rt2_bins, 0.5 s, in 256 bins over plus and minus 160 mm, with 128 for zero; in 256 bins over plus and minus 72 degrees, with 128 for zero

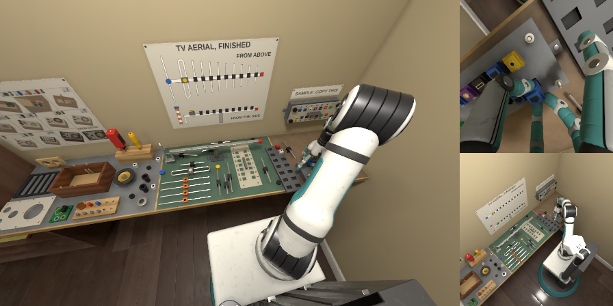R 419 -380 69, 0 3 -100, 100 -2 -1, 20, tips 0 -18 145, 89 -29 145, 10 16 146, -9 15 145, -95 -31 143. Base. Camera 17 167 758, 63 -14 -77, -23 -97 0

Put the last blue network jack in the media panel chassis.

0 127 128 106 128 128 129 222 128 128 128 128 128 128 128 128 128 128 128 128 128 128 128 128 128 128
